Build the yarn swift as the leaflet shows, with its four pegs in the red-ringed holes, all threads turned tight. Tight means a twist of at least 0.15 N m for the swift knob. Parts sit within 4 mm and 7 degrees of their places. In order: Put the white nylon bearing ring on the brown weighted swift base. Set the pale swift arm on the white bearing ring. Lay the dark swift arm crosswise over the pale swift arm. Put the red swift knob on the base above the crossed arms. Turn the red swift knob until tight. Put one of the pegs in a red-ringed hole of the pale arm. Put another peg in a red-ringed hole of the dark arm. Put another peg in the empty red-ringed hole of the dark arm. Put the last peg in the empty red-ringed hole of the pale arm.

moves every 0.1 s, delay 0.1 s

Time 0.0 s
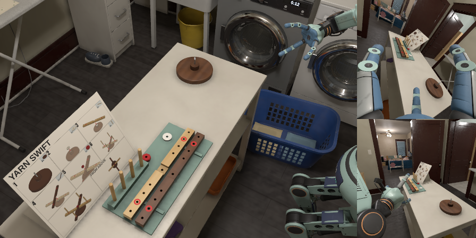C549 R613722536415507448448500586142t500418647i571541647m429541647e665667498

hold
R500498500
R500493500e501493500
R500486500e502486500
R500481500e502481500
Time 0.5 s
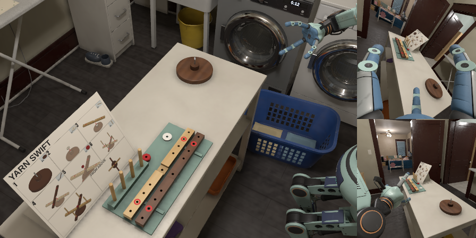C549 R613718536415507448448499586142t500418647i571541647m429541647e666664498

R500477500e502479498
R500475500e502479498
R499478500e501480499
R499480500e501481500
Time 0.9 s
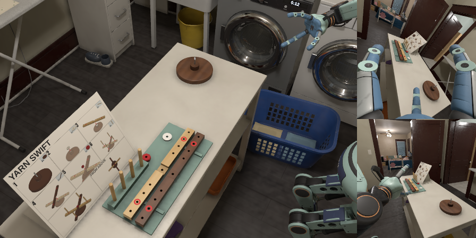C549 R613708536415507448448499586142t500418647i571541647m429541647e666655497

R500481500e501481500
R500481500e501481501
R500481500e501480501
R499479500e501479501
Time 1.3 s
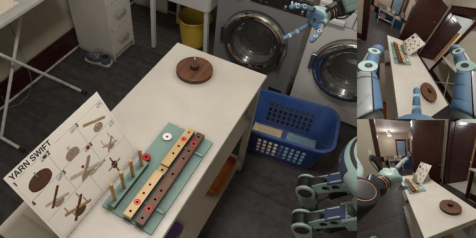C549 R613699536415507448448500586142t500418647i571541647m429541647e667646497

R499479500e501478501
R500480500e501478502
R500480500e501478502
R500480500e501478502
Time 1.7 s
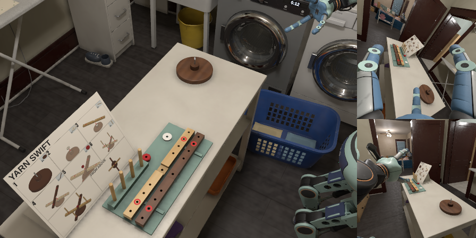C549 R613690536415507448448499586142t500418647i571541647m429541647e667636497

R500483500e501478504
R500488500e501479507
Re501487506
R500501500
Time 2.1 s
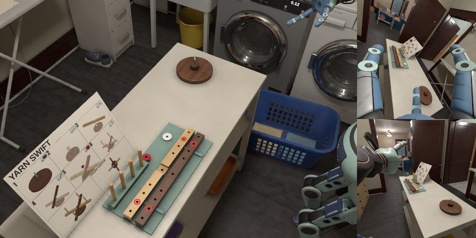C549 R613684536415507448448499586142t500418647i571541647m429541647e668629499

hold
hold
hold
hold
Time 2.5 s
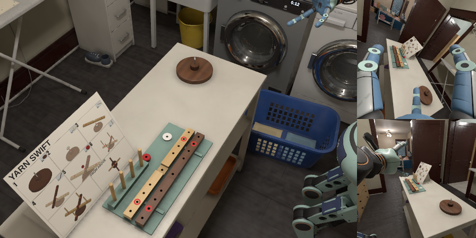C549 R613685536415507448448500586142t500418647i571541647m429541647e668628499

B504500500
B514501500
R499500501 B527501500
B539502500
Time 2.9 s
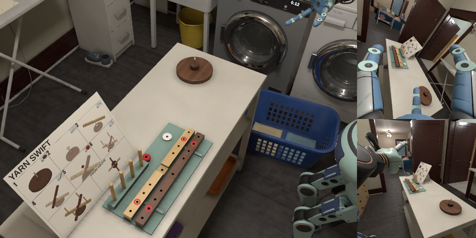C549 R609684537415507448448499586142t500418647i571541647m429541647e662628501

B550503499
B557503499
B560503499
B560503500
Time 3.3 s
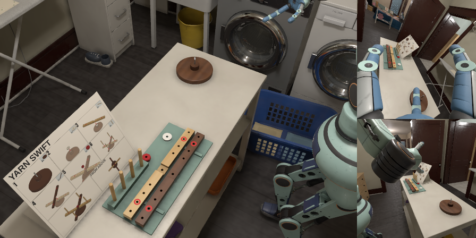C549 R584685544414507449448500586142t500418647i571541647m429541647e639628508

B558503500
B554502499
B546502499
B536502500
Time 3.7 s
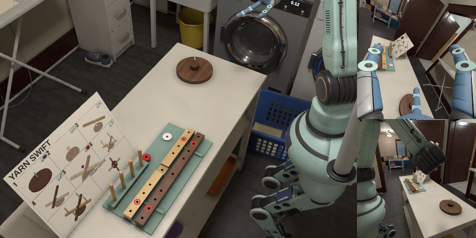C549 R561685552414507449449500586142t500418647i571541647m429541647e616628515

B522501500
B509500500
hold
hold
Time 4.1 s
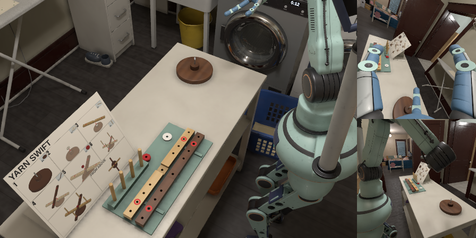C549 R555685553415507449448500586142t500418647i571541647m429541647e610628516

hold
hold
hold
hold
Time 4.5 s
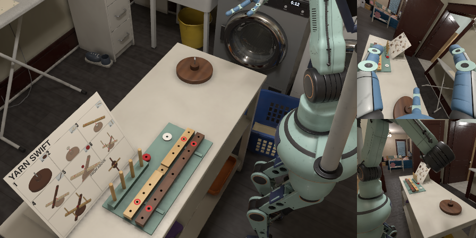C549 R556685553414507449449500586142t500418647i571541647m429541647e611628516

hold
R498498497t500511500i491495500m509495500
R494498493501500499500t500512500i490494500m510494500
R487507485502500496500t500511500i491495500m509495500
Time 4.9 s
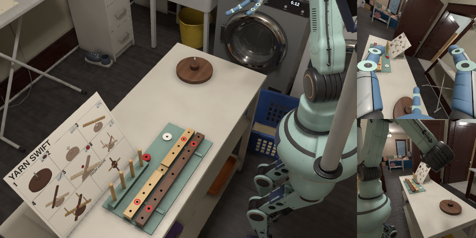C549 R555684552414508449449499586131t500427647i564537647m436537647e610628515

R481517477504501493500t500507499i491495499m509495499
R476525470507502490500t500506500i491495500m509495500
R472531464509502486500t500505500i491495500m509495500
R470534462511503483500t500506500i490494500m510494500
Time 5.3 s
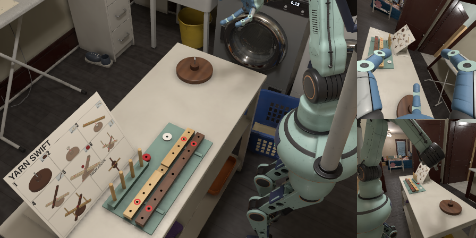C549 R544695539416525452450499587109t500435647i553531647m447531647e607623505

R469535462513503480500t500507500i490494500m510494500
R470534463514504479500t500508500i490494500m510494500
R471534463515504478500t500508500i490494500m510494500
R470535462516505477500t500508500i490494500m510494500
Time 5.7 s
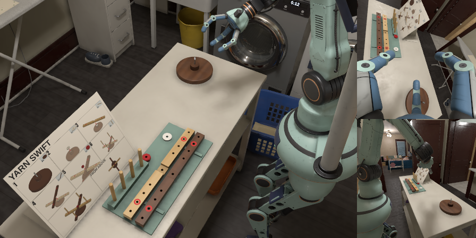C549 R531712523427558465454496589086t500444647i542524647m458524647e605618487

R470536463516505477500t500508500i490494500m510494500
R470536462516505478500t500508500i489494500m511494500
R470536463515505479500t500511500i494497500m506497500
R472532467512505481500t500512500i495497500m505497500
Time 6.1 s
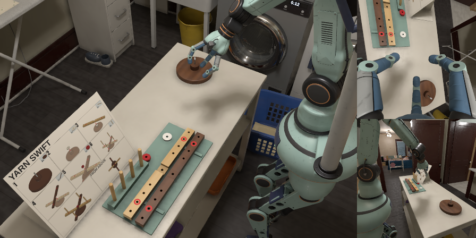C549 R519729507450585486458490590061t500455647i530518647m470518647e602617479

R473530469510504483500t500512500i497498500m504498500
R473529470509503483500t500502499i496497499m504497499
R472532469508503481500t500511497i483490494m517490494
R472535468506503481500t500504499i496498499m504498499
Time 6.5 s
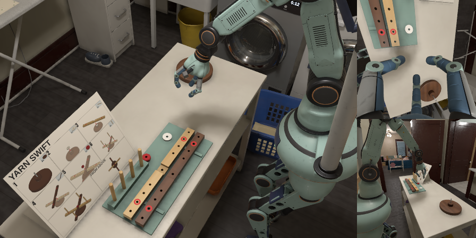C549 R507743494475597501459489591045t500465646i524514646m476514646e584623479

R472538468502503484500t500513497i487493495m513493495
R472539467499503487500t500500502i508505503m492505503
R475537470497502490500
R480534475497501493500
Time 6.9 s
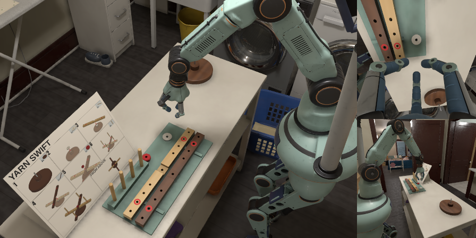C549 R495760480497600502461497592038t500471646i522513646m478513646e561638475

R487526485498500497500
R494517492499500499500t500499500m498501500
R498508497
hold
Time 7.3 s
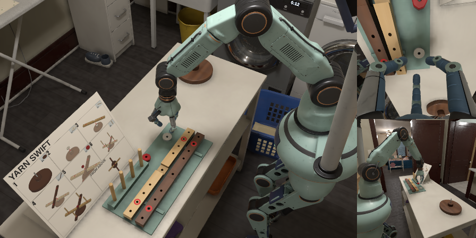C549 R492768475501600500461500592046t500469647i527515647m473515647e554645474

hold
hold
hold
R500506501
R499513502
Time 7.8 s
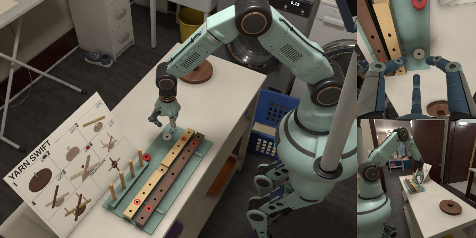C549 R492769476500600500461500592046t500469647i527515647m473516647e553646474

R498522502
R497528503
R498531503
R498529502
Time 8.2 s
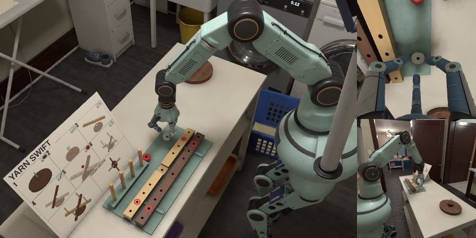C549 R491780477500600500461500592046t500469647i527515647m473516647e548653475

R499522501
R500513500
R500506500
hold
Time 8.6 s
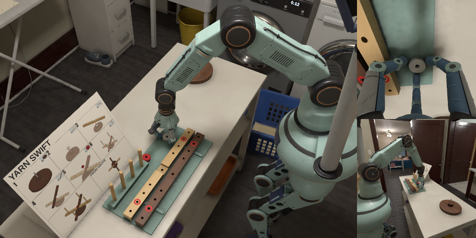C549 R490787477500600500461500592046t500469647i527515647m473516647e545657475

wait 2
Rt500505500i495497500m504497500
R501501500
Rt500506500i495497500m504498500
R500501500t500505500i495497500m504498500
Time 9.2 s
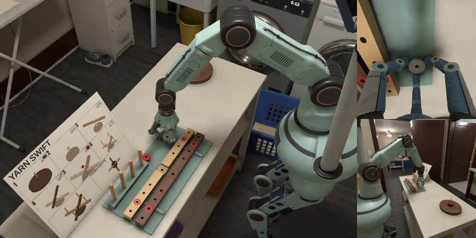C549 R490787477500600500461500592037t500474647i523513647m477513647e545657475

Rt500505500i495497500m504498500
Rt500501499i498499499m502499499
Rt500504498i494497497m506497497
Rt500506497i493496496m508496496
R500496500i493496497m507496497
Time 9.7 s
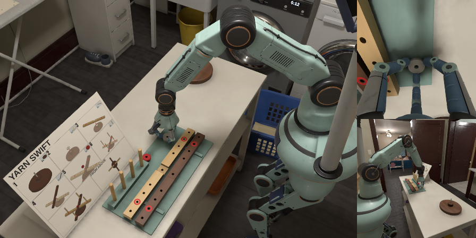C549 R490787477500600500461500592033t500476646i521512646m478513646e545657475

R500487501
R502480508500500502500
R506477519501499505500
R510477531503498507500
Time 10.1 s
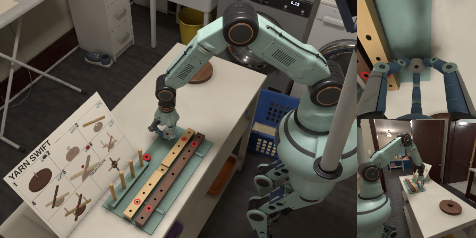C549 R491781479498600500461499592033t500476646i521512646m478512646e549651477

R513480540504498510500
R514483545505498512500
R515485547505497512500
R515488547505497510500
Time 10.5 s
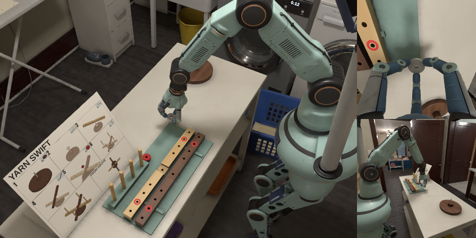C549 R497773497482598506459487590033t500476646i521512646m478512646e560641484

R515489549505497508500
R515490548505497504500
R515490549505497501500
R514491548505497499500
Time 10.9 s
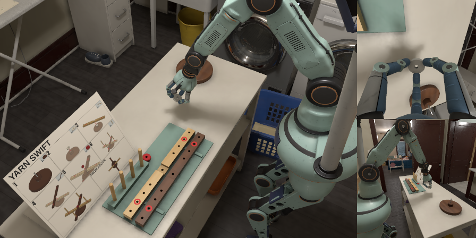C549 R503768519472595512457476587033t500476646i521512646m478512646e567637493

R514491550505497498500
R514491550503498497500
R514492550500498494500
R514492549498497491500
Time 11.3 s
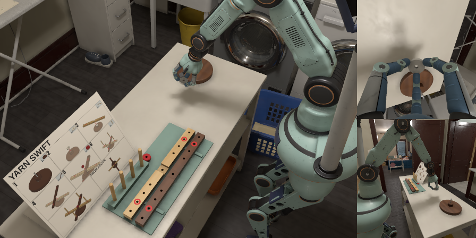C549 R510764540474596515452474584033t500476646i521512646m478512646e571637501

R513492551495497490500
R513494551494497489500
R513495550493497488500
R512496545494498490500
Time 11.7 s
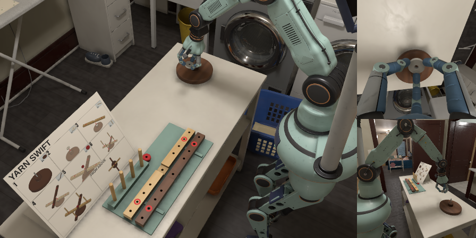C549 R516761563489599506445489583033t500476646i521512646m478512646e571645514

R511499538496499492500
R508503527498499495500
R504507515
R501507505501500499500
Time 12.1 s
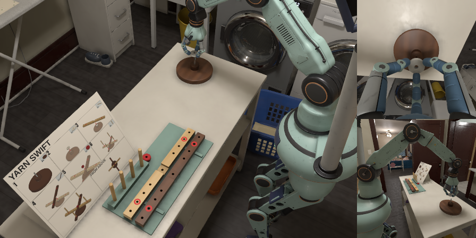C549 R521761577499600499443500582033t500476646i521512646m478512646e570653522

R500504501
hold
hold
R501506501
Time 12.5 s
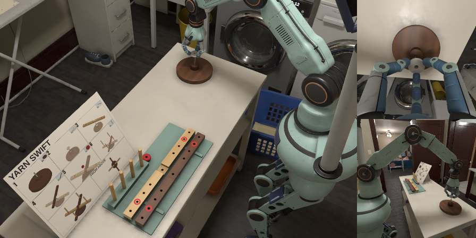C549 R521762578500600500443500582033t500476646i521512646m478512646e569654522

R502512502
R501511501
R500507500
R500506500m505496498
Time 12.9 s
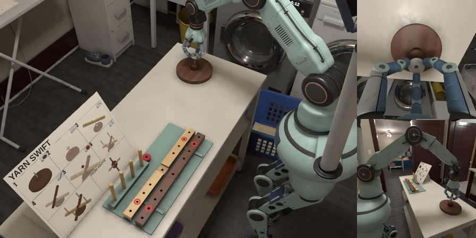C549 R521766578500600500443500582033t500476646i521512646m478512646e568656524

R500509500
R500513500
R500515500
R500516500
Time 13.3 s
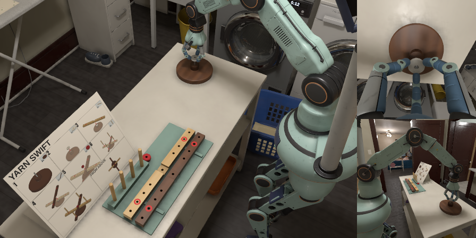C549 R521771578500600500443500582033t500476646i521512646m478512646e567659525

R500514500
R500511500
R500507500
R500503500
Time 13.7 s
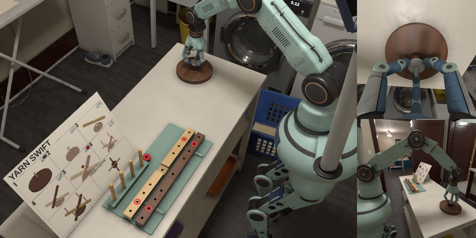C549 R521776578500600500443500582033t500476646i521512646m478512646e566662526

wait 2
Rt500503499i497498499m503498499
Rt500499500i499500500m501500500
R500499500t500498500i502501500m498501500
R500497500t500496500i504502500m496502500
R500488499t500489500i510506500m491505500
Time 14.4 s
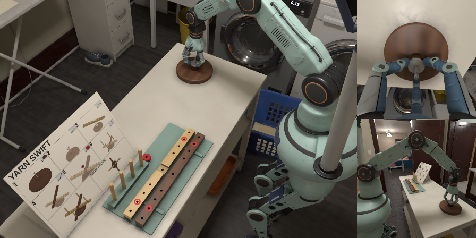C549 R521777578500600500443500582036t500474646i522513647m477513646e566661526

R500477498500499501500t500489500i510506500m491506500
R500465491502498503500m494504500
R499456481504497505500m497502500
R497458466505495506500
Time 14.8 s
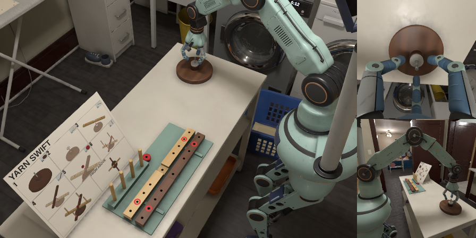C549 R521764576497600503441496581057t500463646i532518647m468518646e571649519

R495466454505494507500
R494476446505493508500
R493484442506493508500
R492491440505492508500
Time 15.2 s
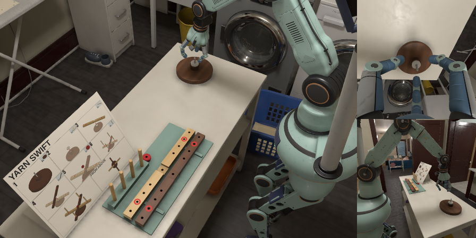C549 R518751555484598511435482574059t500463646i533519646m468518646e578633501

R492496439504492507500
R491500439503492505500
R490502441501492503500
R488505441498492501500
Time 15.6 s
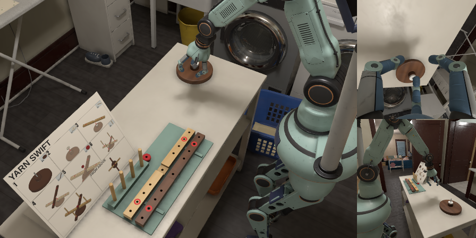C549 R514750528474595515429471564059t500463646i533519646m468518646e582626488

R486507440497492500500
R486508442497492500500
R485509442497492500500
R484510442497494499500
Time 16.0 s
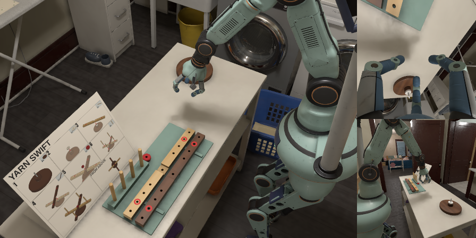C549 R508752502472596509422472556059t500463646i533519646m468518646e578626480

R483510443497495498500
R481511442497496495500
R480512443498498493500
R479513443498499491500
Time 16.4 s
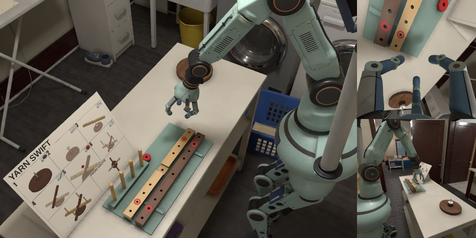C549 R500757477477597504417478551059t500463646i533519646m468518646e569631472

R479513445498500490500
R478514444498500489500
R478516446498500490500
R480519451498500492500
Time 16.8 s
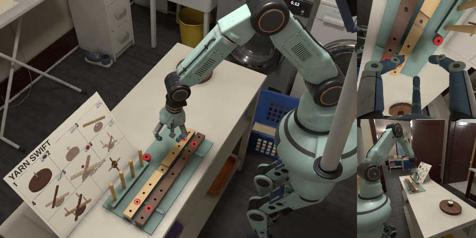C549 R491763452492600502415492551059t500463646i533519646m468518646e556643461

R484520460498500495500
R489520474498500497500
R495517488
R498509496
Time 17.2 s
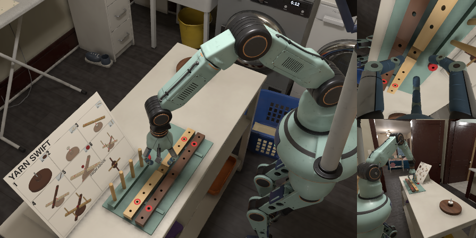C549 R485772437500600501414500552059t500463646i533519646m468518646e548654454

R500502499
hold
R500500501
hold
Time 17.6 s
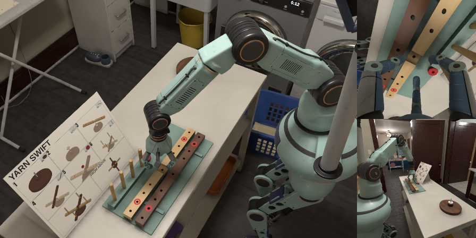C549 R485773437500600500414500552059t500463646i533519646m468518646e548654454

hold
R500507500
R500514501
R500522501500501500500
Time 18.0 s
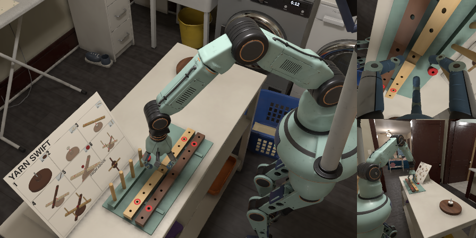C549 R484775437500600500414500552059t500463646i533519646m468518646e546656454

R500526501
R500522501
R500519501
R499519501t500499502
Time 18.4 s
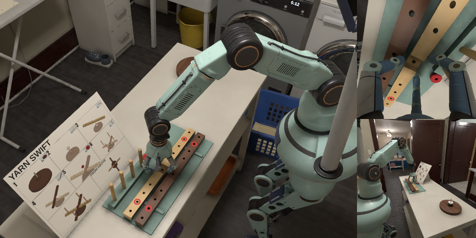C549 R485781437501600499415501552058t500464644i533519646m468518646e544660454

Rt500498503
Rt500497504
Rt500496505
R499516501503501503500
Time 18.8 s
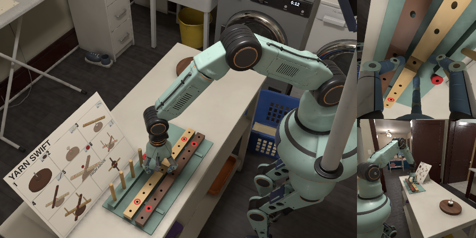C549 R485781437503600497415504552057t500465644i533519646m468518646e543660454

R499511501t500495505
R499505501t500495505
R499495500t500494504
R500485500
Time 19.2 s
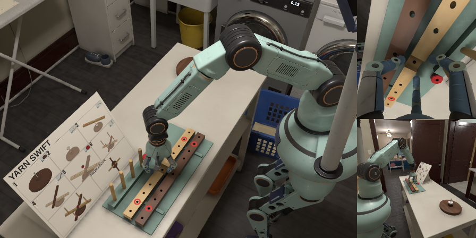C549 R485780437503600498415503553058t500464648i533519646m468518646e544659454

R501476499t500498500
R501473499t500502498
R501480500t500503497
R501488500
